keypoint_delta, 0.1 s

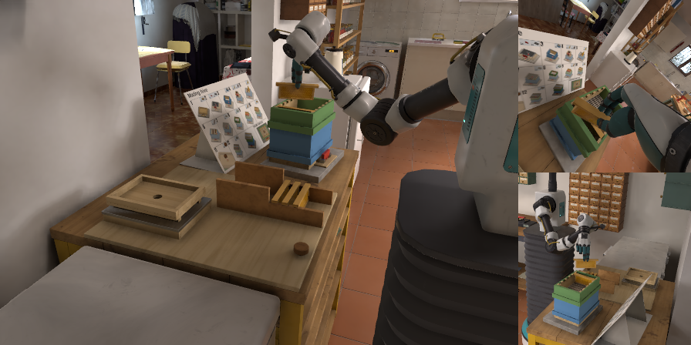R 124 260 1242, -3 98 18, 1 -18 98, 10, tips 14 35 124, 23 60 125, 6 60 125, -10 43 56, -22 42 51. Base. Camera 572, 1 42 91, 100 -1 0

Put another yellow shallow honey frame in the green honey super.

R503506526501500499506505479t503526489i498485494m499488495r500499500l501500500 B500500500
